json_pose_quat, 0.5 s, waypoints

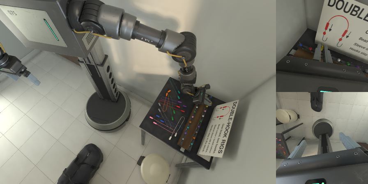R 313 -47 1188, 0 0 -100, 0 -100 0, 110. L 50 897 869, 9 84 -53, 99 -11 1, 8. Base. Camera 524 557 1689, -47 -15 -87, -25 97 -3
{"right": {"position": [0.313, -0.047, 1.188], "rotation": [0.000, 1.000, 0.000, 0.000], "gripper": 0.110}, "left": {"position": [0.050, 0.897, 0.869], "rotation": [0.322, -0.650, -0.585, -0.363], "gripper": 0.008}, "base": [0.000, 0.000, 0.000]}

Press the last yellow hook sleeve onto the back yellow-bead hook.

{"left": {"position": [0.050, 0.897, 0.856], "gripper": 0.006}}
